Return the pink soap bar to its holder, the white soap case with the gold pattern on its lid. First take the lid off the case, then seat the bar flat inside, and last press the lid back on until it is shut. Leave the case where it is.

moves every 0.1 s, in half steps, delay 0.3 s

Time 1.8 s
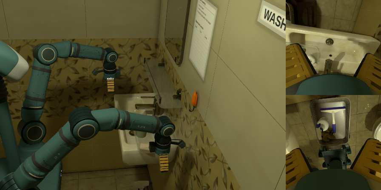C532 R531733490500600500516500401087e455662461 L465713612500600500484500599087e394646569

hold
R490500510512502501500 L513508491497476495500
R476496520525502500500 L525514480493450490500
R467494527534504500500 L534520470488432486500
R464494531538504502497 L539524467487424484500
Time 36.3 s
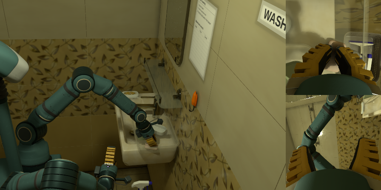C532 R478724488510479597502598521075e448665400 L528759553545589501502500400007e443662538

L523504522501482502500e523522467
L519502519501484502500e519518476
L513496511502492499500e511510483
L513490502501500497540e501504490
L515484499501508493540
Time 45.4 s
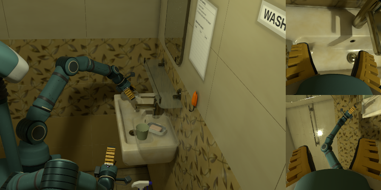C532 R478724488510479597502598521075e448665400 L498745651568574499500498400075e413675595

L495534596502486504500
L496528577502488504500
L497516545
L501506518
hold
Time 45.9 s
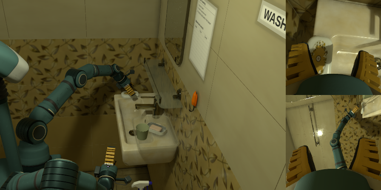C532 R478724488510479597502598521075e448665400 L496755677564576507513499401075e421698604

hold
L502514499
L503530501
L503540501
L504538503
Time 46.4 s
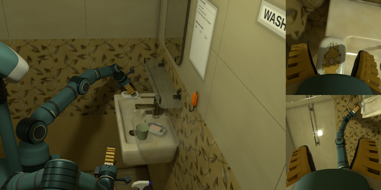C532 R478724488510479597502598521075e448665400 L496757683563577510516500401075e422708606

L503530501
L502524499
L500514500
hold
hold
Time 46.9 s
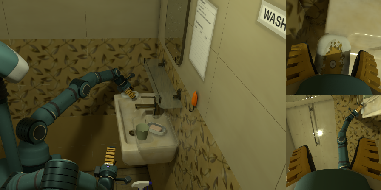C532 R478724488510479597502598521075e448665400 L496766683563577510516500401075e423714607

L500498500500500500460
hold
L500500500
hold
hold
hold
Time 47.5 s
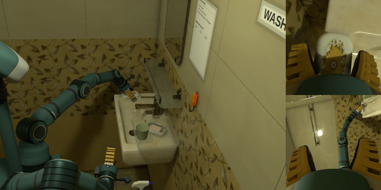C532 R478724488510479597502598521075e448665400 L496767683563577510516500401070e423714607

hold
hold
L499498498
L498484496
L497466495
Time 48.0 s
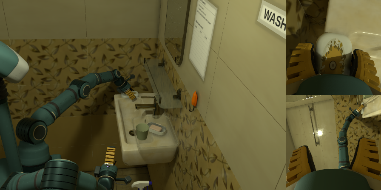C532 R478724488510479597502598521075e448665400 L496767683563577510516500401065e423714607

L497456495
L497460495
L496476497
hold
L500498500
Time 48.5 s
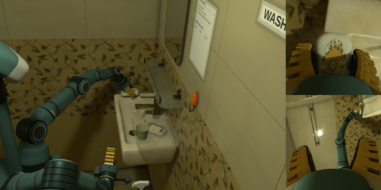C532 R478724488510479597502598521075e448665400 L496760682563577510516500401065e422707606

hold
L500498496
L496488472499502498500
L495474441500506496500
L493462415499508494500
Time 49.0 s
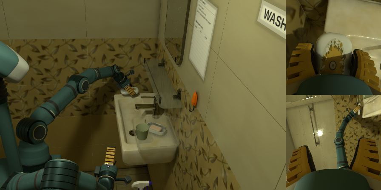C532 R478724488510479597502598521075e448665400 L496758682563577510516500401065e422706606

L491458400498510492500
L490458397496510493500
L490456397496512493500
L492458397497512495500
L496462395497512495500
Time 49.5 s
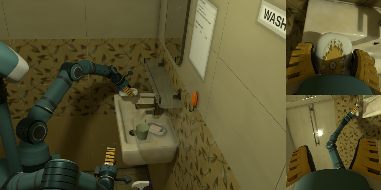C532 R478724488510479597502598521075e448665400 L494751664568573506510499401065e415684600

L503468396497512495500
L507470396497512495500e468456470
L511474394496514497500
L511476394496514497500
L514476392498512496500
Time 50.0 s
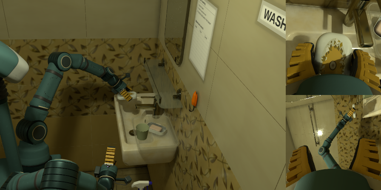C532 R478724488510479597502598521075e448665400 L493741637572569498500497400065e404665590

L515476394498512496500
L518482404498514496500
L527490415500516496500
L543506436502516495500
L560520459502518495500
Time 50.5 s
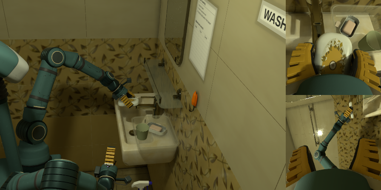C532 R478724488510479597502598521075e448665400 L497734607573567487488495401065e398655581

L572532482502520492500
L579538491504520491500
L580540493504520491500
L581538490505520493500
L575536487504518495500
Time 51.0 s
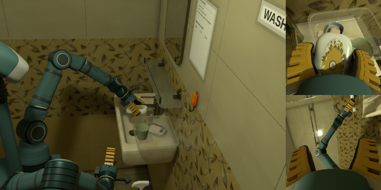C532 R478724488510479597502598521075e448665400 L510738597574563477473498404065e406659584

L566534480503516501500
L555528472504512507500
L547524465504510512500
L536524469504508512500
L524528478502504508500
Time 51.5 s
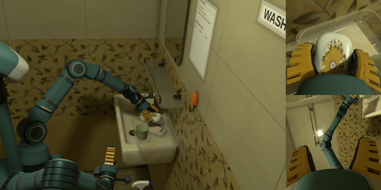C532 R478724488510479597502598521075e448665400 L530749592570563467456501410065e426675587

L509528491500502504500
L499526498
L494518501
hold
hold
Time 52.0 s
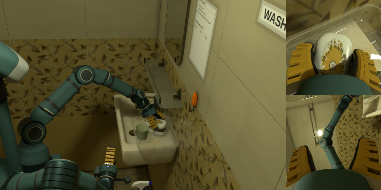C532 R478724488510479597502598521075e448665400 L536755587564568465452500412065e434680584

hold
L501504502
L501510502
L501512502
L501510502
L501506502
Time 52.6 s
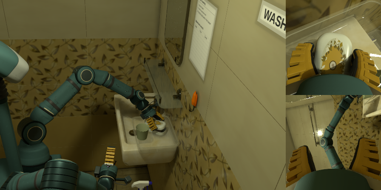C532 R478724488510479597502598521075e448665400 L535756587565568465452500412065e434680584

L503504501
L502500499
L502500495
L501500493
L501500493
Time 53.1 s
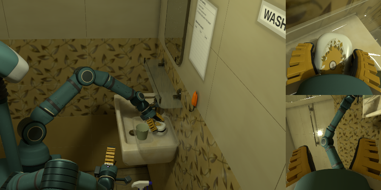C532 R478724488510479597502598521075e448665400 L535759588564568465453500412065e434682585

L501500497501500502500
L503500501
L505502504502500504500
L505504504502500504500
L504504500503500505500
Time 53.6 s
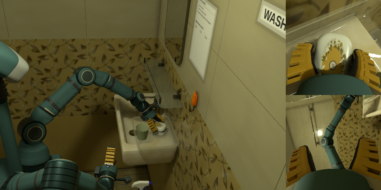C532 R478724488510479597502598521075e448665400 L536759587564568465452500412065e435681584

L503504496503500505500
L501504493503500505500
L500504496503500505500
L501504497503500505500
L503504501503500505500
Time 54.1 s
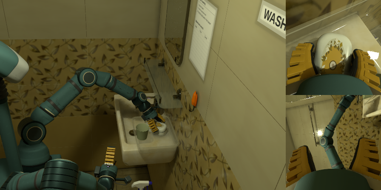C532 R478724488510479597502598521075e448665400 L537759587562571467452500412065e437681582

hold
L504504503502500504500
L501504502503500505500
L500506500503500505500
hold
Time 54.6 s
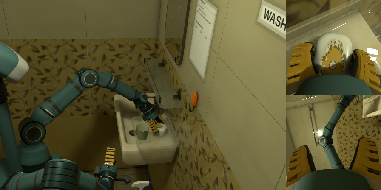C532 R478724488510479597502598521075e448665400 L537760586559575468452500412065e439681580

L501502497
hold
hold
L500502500
hold
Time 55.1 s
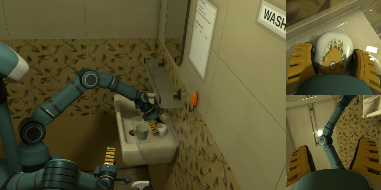C532 R478724488510479597502598521075e448665400 L537761586557577469452500412065e440681578

hold
L498502501
hold
hold
hold
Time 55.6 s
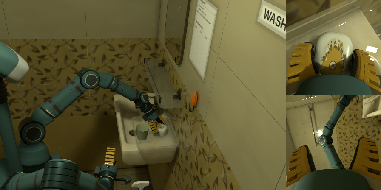C532 R478724488510479597502598521075e448665400 L537761586556577469452500412065e440681578

L500504500
L500508500
L500512500
L500514500
L500518500
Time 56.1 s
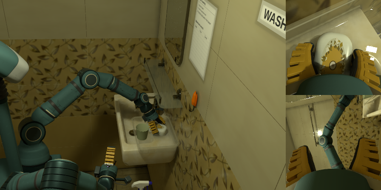C532 R478724488510479597502598521075e448665400 L537762586556577469452500412065e440682579

L500520500
L500520500
L500522500
hold
hold
